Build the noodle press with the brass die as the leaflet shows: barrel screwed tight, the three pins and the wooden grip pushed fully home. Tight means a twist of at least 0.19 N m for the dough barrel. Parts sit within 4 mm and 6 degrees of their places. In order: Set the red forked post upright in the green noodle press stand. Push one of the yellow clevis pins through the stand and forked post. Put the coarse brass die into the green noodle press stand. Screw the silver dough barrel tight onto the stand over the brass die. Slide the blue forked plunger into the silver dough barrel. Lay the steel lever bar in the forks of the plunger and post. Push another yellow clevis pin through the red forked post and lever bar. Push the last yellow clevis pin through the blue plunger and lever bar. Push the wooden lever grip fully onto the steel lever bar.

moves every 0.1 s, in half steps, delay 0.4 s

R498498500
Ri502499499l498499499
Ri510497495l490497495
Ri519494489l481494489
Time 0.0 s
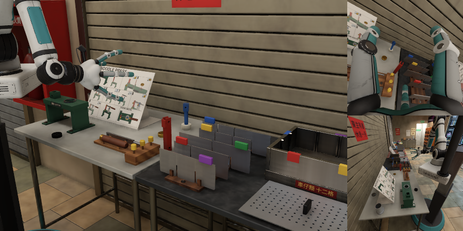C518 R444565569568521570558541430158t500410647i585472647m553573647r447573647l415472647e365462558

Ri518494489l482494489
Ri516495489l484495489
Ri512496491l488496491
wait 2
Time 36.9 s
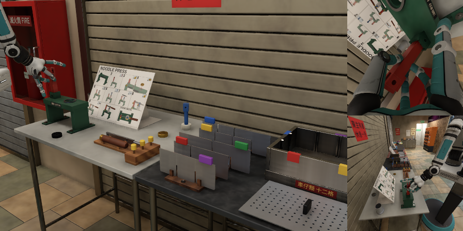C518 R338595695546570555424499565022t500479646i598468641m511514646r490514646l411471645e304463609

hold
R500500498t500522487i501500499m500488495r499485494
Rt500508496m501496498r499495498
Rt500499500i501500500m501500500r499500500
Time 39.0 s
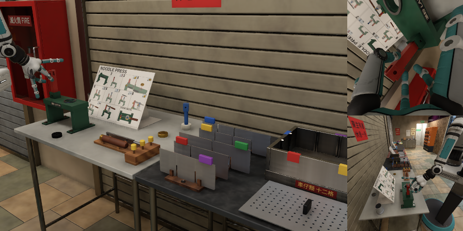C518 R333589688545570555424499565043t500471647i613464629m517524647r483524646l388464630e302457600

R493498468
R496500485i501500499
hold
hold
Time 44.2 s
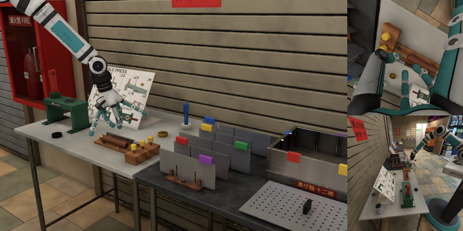C518 R444618577524597506461503592038t500473646i613464629m516522647r484522647l387464629e356487557

R507512493500500498500
hold
hold
hold
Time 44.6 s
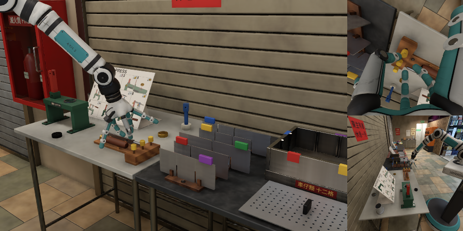C518 R454623566527596511462500593038t500473646i613464629m516522647r484522647l387464629e362494550

hold
hold
hold
R496498499
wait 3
R502512500502500500500m499499500r501500500
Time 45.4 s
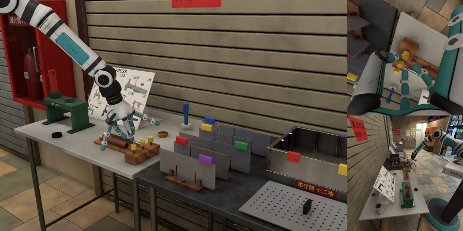C518 R454624566527596511462500593038t500473646i613464629m516522647r484522647l387464629e362494550

R506528503t500504498i498500502m497496498r503497498l502500501
R508534503t500500501i500499500m499499500r501499500l500499500
R508532503t500502499i500500501m499498499r501498499l500499500
R508528501t500506498i496501504m497495498r503495498l504501503
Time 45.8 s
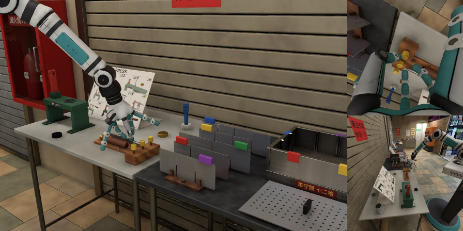C518 R454626567527596511462500593037t500473646i613464629m516522647r484522646l388464629e363495550

R504524501t500501500i500501500m500500501r499500500l500501500
R502512500t500503499i499500501m498498499r502498499l501501501
Rt500496502i503499497m502503502r498503502l497499497
hold
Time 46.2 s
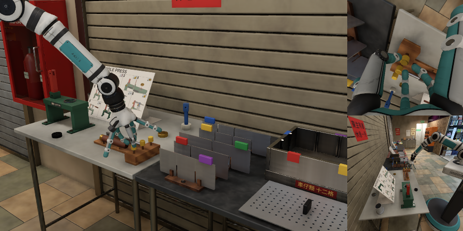C518 R456632567527596511462500593031t500476645i612463630m514519645r486519645l388463630e366502551

R496498497
Rt500500501m499499500r500500501l499500499
Rt500505500m497496500r503496500
Rt500508500m495493500r505493500
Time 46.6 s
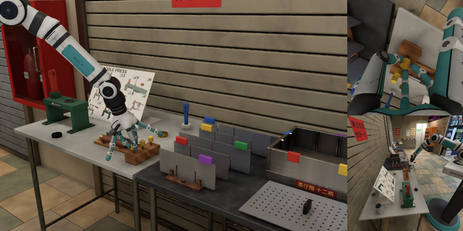C518 R457634568527596511462500593032t500476646i611464631m514519646r486520646l388464630e366504551

Rt500510500r506491500
Rt500505500m497495500r503495500
Rt500501499r502497499
Rt500509494i500500499m494492495r506492494l502500502
Rt500518489i498501502m490487490r510487490l504501503
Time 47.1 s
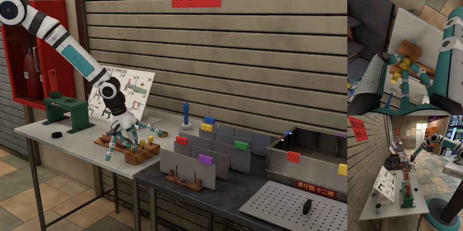C518 R457634568527596511462500593023t500481647i611464631m511516647r488516647l388463629e366504551

R498496498t500524484i495502505m487483486r513483486l506502505
R498482498t500524484i494502505l506502505
R498466498t500524484i494502505m487483487r513483487l506502505
R498452500i495502504l506502505
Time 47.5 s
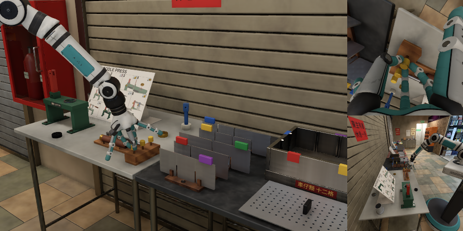C518 R457634568527596511462500593017t500483646i610464632m510513647r490513647l388463630e366504551

R495446503500498500500i496501503r512482487l506502504
R481452515495490503500l506502504
R465464531489480506500l506502504
R441484551480468509500m488483487l507502504
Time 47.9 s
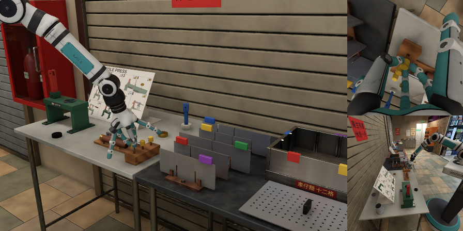C518 R457630568527596511462500593016t500484646i603467637m509512646r491513646l395466635e365499551

R418502568473456514500l507502504
R403508571467446515500l507502504
R396508566463440514500
R395502560457436513500
